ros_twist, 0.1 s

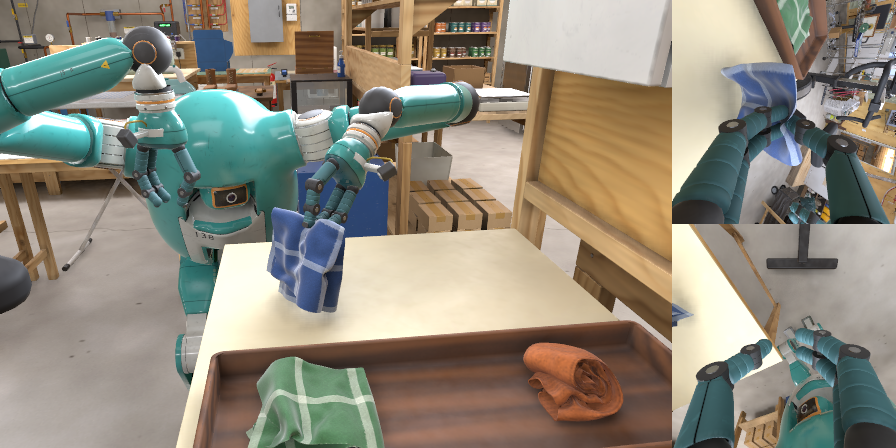R 406 -61 945, 0 1 -100, -50 -86 0, 25, tips 0 -22 145, 12 20 147, -12 21 147. L 557 164 940, 55 -57 -61, 41 -45 80, 0, tips 0 9 145, 12 -3 146, -12 -4 146. Base. Camera 1220 83 1219, -91 16 -39, 18 98 -1

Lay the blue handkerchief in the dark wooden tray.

right_twist: {linear: {x: 0.000, y: 0.000, z: 0.000}, angular: {x: 0.00, y: 0.00, z: 0.00}}
right_gripper: {position: 0.025}
right_thumb: {thumb_x: 0.000, thumb_y: 0.000, thumb_z: 0.000}
right_index: {index_x: 0.000, index_y: 0.000, index_z: 0.000}
right_middle: {middle_x: 0.000, middle_y: 0.000, middle_z: 0.000}
left_twist: {linear: {x: 0.012, y: -0.007, z: 0.027}, angular: {x: -0.13, y: -0.18, z: 0.44}}
left_gripper: {position: 0.001}
left_thumb: {thumb_x: 0.000, thumb_y: 0.000, thumb_z: 0.000}
left_index: {index_x: 0.000, index_y: 0.000, index_z: 0.000}
left_middle: {middle_x: 0.000, middle_y: 0.000, middle_z: 0.000}
cmd_vel: {linear: {x: 0.000, y: 0.000}, angular: {z: 0.00}}
